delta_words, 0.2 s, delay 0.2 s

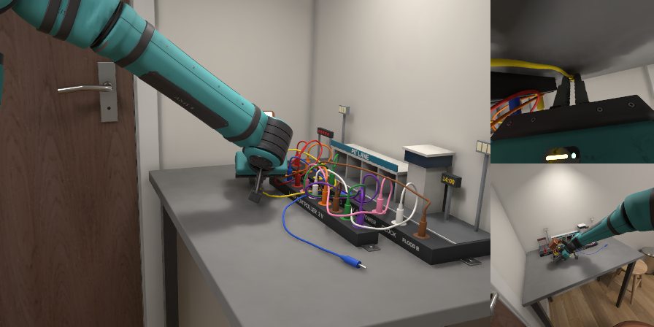R 31 324 1109, -7 57 82, -100 0 -9, 10. Camera 342, 0 25 97, 100 -1 0

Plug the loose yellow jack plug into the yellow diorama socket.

R up 79 near 7 tipnear 9 ccw 4 tipright 1 close 10
